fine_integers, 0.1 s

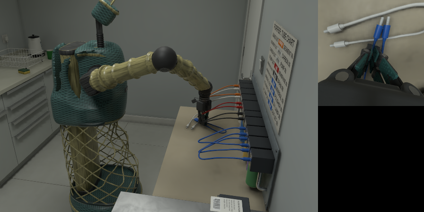R 705 -65 855, 1 0 -100, 70 72 0, 5. Base. Camera 673 -1686 1688, -14 90 -41, 99 15 0
70544,-6487,85488,11824,29025,-6,525,0,0,0

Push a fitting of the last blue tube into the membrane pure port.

70531,-6484,85509,11815,29018,-1,0,6,0,-2
